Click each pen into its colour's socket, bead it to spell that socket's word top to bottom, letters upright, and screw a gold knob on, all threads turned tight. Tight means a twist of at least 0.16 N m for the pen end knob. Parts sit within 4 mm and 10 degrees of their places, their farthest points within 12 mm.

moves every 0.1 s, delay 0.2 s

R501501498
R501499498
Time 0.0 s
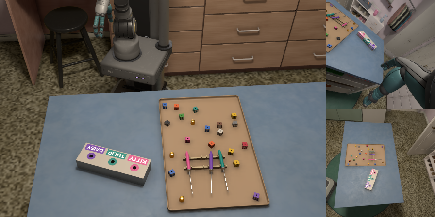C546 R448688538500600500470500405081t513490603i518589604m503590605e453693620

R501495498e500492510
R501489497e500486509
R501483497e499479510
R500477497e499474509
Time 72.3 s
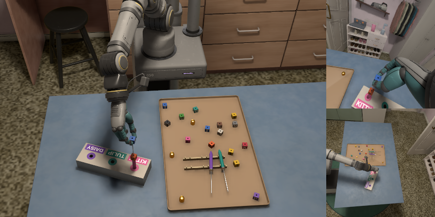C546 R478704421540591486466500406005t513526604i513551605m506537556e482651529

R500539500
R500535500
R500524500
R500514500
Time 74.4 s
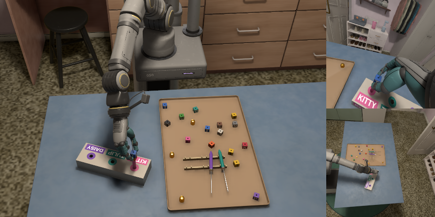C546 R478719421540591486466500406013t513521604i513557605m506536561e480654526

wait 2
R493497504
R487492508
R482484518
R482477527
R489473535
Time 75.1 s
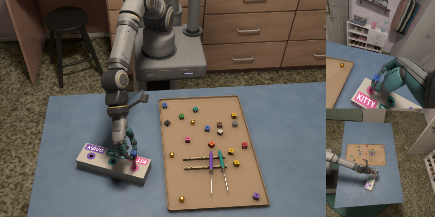C546 R477718422540591486466500406013t513521604i513557605m506536562e479654527

R497473538
R502477535
R504483528
R503490517
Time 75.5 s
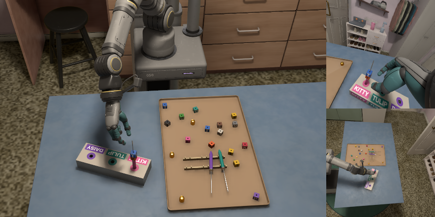C546 R473710431540591485466500406013t513521604i513557605m506536562e479646536

hold
R500499503
hold
hold
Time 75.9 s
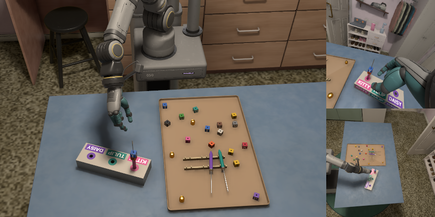C546 R474706438540591485466500406013t513521604i513557605m506536562e481642542

hold
R500502500
R501505501500502501500
R502511502501504503500
R503517504502508505500
R506522505502510507500e511496503
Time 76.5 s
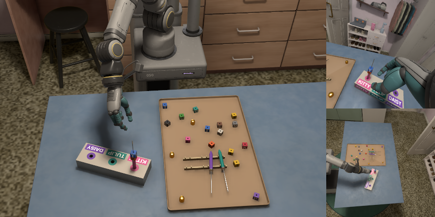C546 R474706439540591486465500406013t513521604i513557605m506536562e481642543

R510524506499512508500e513495505
R517524506496511508500e515494507
R528521506491507507500e517493509
R541517508487502503500e519493511
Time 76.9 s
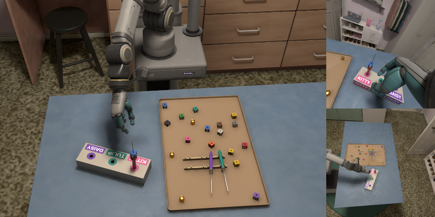C546 R475712440532593484456499410013t513521604i513557605m506536562e484641543

R556515511485496497500e518493512
R570513517485489491500e518493514
R581514526488483484500e515493514
R588515537493479479500e513494514
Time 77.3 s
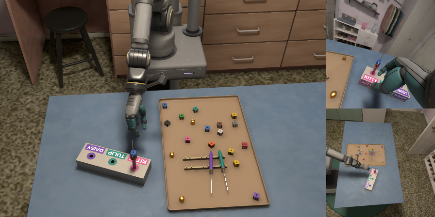C546 R485717442526592471452487413013t513521604i513557605m506536562e490639546

R588516546500477476500e510494514
R580516552505478477500e508495513
R566515552508480479500e506496512
R550513545509484483500e504497510
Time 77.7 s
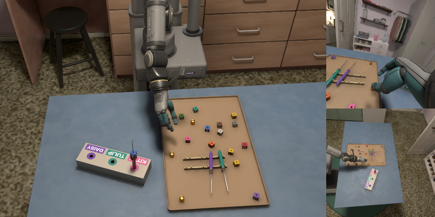C546 R511721452548582469467485407013t513521604i513557605m506536562e494637549

R533510532507488488500e503498507
R517506518
hold
R502502502501499499500
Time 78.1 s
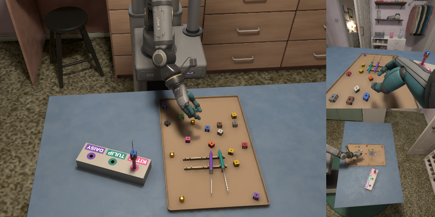C546 R531724468569572488484498401013t513521604i513557605m506536562e496636552

R500502500
hold
hold
hold
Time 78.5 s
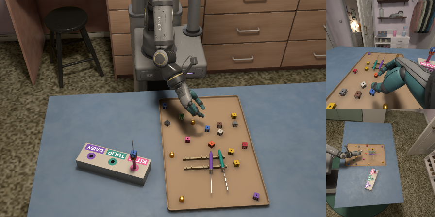C546 R532724470570571490486500401013t513521604i513557605m506536562e496636552

hold
hold
R499503499
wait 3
R500501500
hold
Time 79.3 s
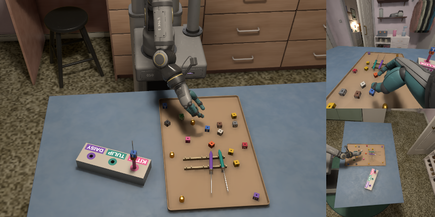C546 R532725469570571490486500401013t513521604i513557605m506536562e496637552

R500504500
R500511500
R500520500
R500528500
R500532500
R500530499
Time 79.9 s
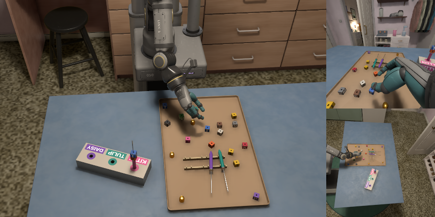C546 R532728470570571490486500401013t513521604i513557605m506536562e496637550

R500524499
hold
hold
hold
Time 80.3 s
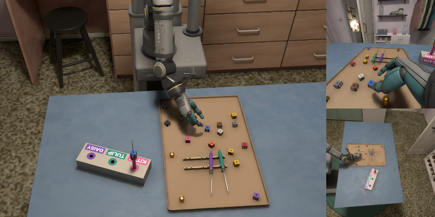C546 R532736469570571490486500401013t513521604i513557605m506536562e497640542

hold
R504505499500501500500
R509509499500503500500
R514514498500504500500
R515517498500504500500
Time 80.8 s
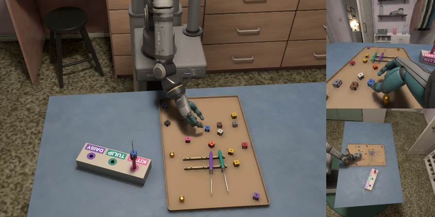C546 R532737469570571490486500401013t513521604i513557605m506536562e498641541

R512518498500503500500
R507517499
R503513499
R501508499500501500500
